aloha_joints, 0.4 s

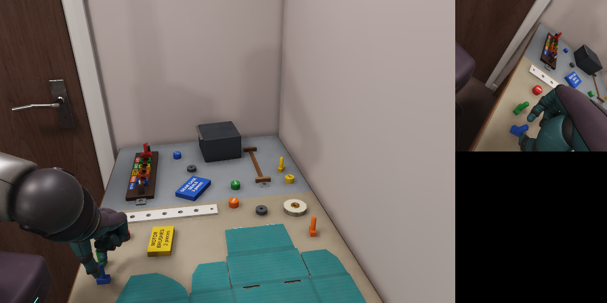R joints 99 14 107 126 27 63 -106, 298 113 48, 0 0 -100, -20 98 0, 11, tips 15 28 124, 15 66 125, 7 43 74, -10 40 66, -21 39 60. Torso joints 529. Base. Camera 605 -289 483, -16 88 -45, 99 17 -3
[1.727, 0.245, 1.876, 2.198, 0.464, 1.092, -1.846, 0.12, 0.015, 0.028, 0.124, 0.015, 0.066, 0.125, 0.007, 0.043, 0.074, -0.010, 0.040, 0.066, -0.021, 0.039, 0.060, 0.529, 0.000, 0.000, 0.000]

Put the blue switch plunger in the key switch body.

[1.649, 0.241, 1.794, 2.214, 0.470, 1.063, -1.870, 0.12, 0.015, 0.028, 0.124, 0.015, 0.066, 0.125, 0.007, 0.043, 0.073, -0.010, 0.040, 0.066, -0.021, 0.040, 0.060, 0.530, 0.000, 0.000, 0.000]
